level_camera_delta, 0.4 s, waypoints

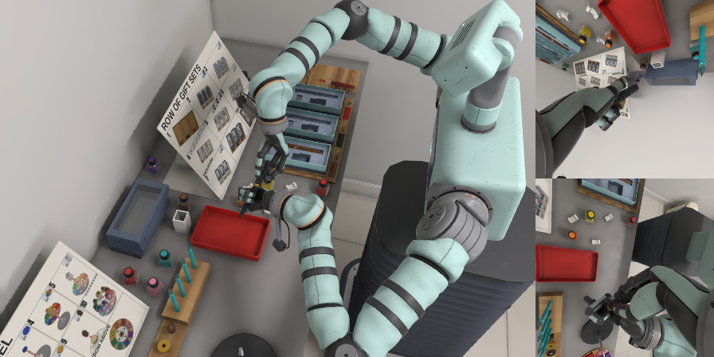R -16 857 670, -46 68 -57, 71 67 21, 6, tips 11 30 104, 20 48 106, 5 48 104. L -91 883 634, -98 -15 9, 2 -60 -80, 0, tips 54 -81 67, 19 -38 48, 4 -38 47. Base. Camera 1142, 0 79 61, 100 0 0

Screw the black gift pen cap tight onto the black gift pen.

R500500500456564445494t504516494i497488495m501495498 L510490480529459536500t499500500i500498499m500498498 B500499500
